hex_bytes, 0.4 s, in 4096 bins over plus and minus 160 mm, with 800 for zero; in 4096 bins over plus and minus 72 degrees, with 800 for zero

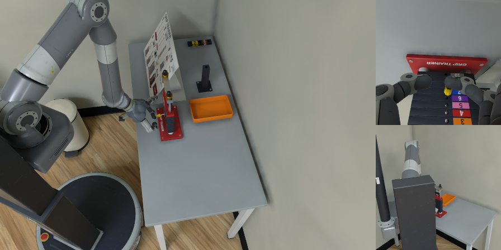R -128 1172 784, 56 82 10, -18 0 98, 22, tips 0 -24 158, 30 122 159, 0 21 160, -30 125 157. Base. Camera 1981, 2 84 55, 100 -3 0

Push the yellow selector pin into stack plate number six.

71A7F3801800800800DBF800800800800800800800800800800800800800800800
